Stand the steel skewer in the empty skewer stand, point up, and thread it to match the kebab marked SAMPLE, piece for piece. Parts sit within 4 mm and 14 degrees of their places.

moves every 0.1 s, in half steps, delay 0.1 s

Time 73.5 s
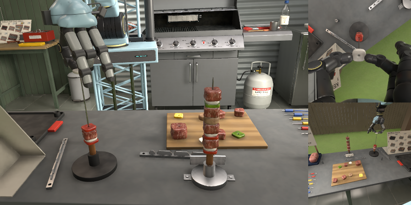C522 R451541416500600500566500425026t500472658i530595677m500521660r470595676e444436527

R502536502489500513500
R504540502483500521500
R502544502479500525500
R502548502476500527500
R502548502474500527500
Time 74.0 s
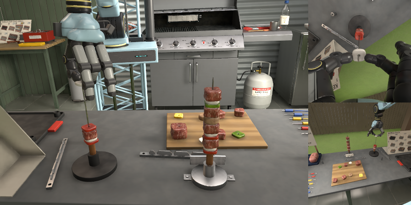C522 R451550416488599490566500425026t500472658i530595677m500521660r470595676e450435529

R504548504474500529500
R502548504476500529500
R502554502479500525500
R500562500483500519500
R498568500489500513500
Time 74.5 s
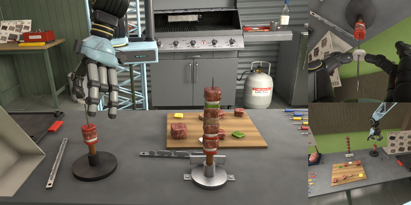C522 R451565416465589469566500425026t500472658i530595677m500521660r470595676e469436531

R498568500
R498558500
R500544500
R500528500
R500512500
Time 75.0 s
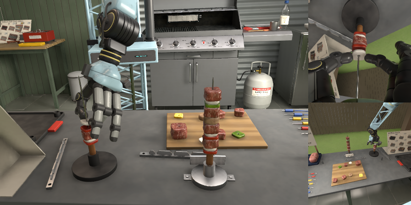C522 R451578416461586467566500425026t500472658i530595677m500521660r470595676e475442526

R498502502
hold
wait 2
Rt500502499m500496498
Rt500499500m500499500
Rm500501500
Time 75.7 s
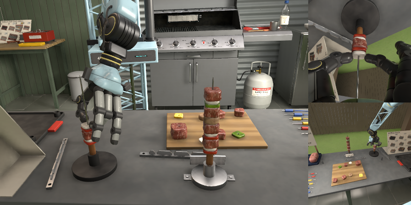C522 R451580416462586466566500425026t500472658i530595677m500521660r470595676e476442526

Rt500499500
Rt500498500m500502500
Rm500502500
Rt500495500i500502499m500506500r500502499
Rt500493500i500515491m500510500r500515492
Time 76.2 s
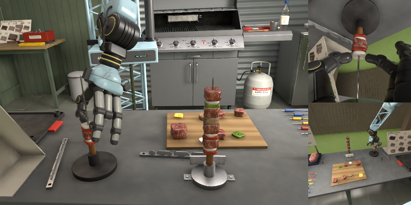C522 R451580416461586466566500425030t500470658i530595677m500523660r470595676e476442526

Rt500491503i500517491m500511501r500520489
Rt500494502i500516490r500520488
Rt500497501i500515489r500515489
Ri500512490r500510492
R510500507500502500500i500509493
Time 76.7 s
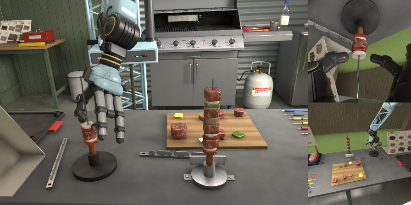C522 R451580416461586466566500425050t500462660i530618663m500535661r470620661e476442526

R527498520500506498500i500505496r500503497
R548498533502510496500r500502498
R568500542506514494500
R583506549506520492500
R599510556507522490500
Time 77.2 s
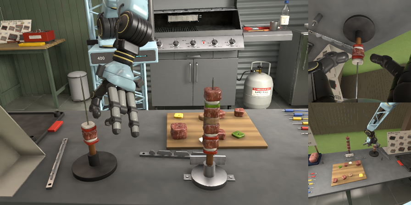C522 R465580425462588473558500419050t500462660i530624657m500535661r470624657e481441530

R607512560509524488500
R611512561509526488500
R613514561509526488500
R613516563507524488500
R613516563507524486500
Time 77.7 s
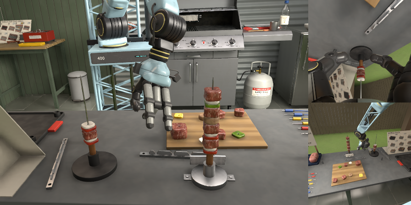C522 R490583440466593485540500409050t500462660i530625657m500535661r470624657e489441533

R613516561507526486500
R613516559505526486500
R613518561505526486500
R613518561505524486500
R611518561503524486500
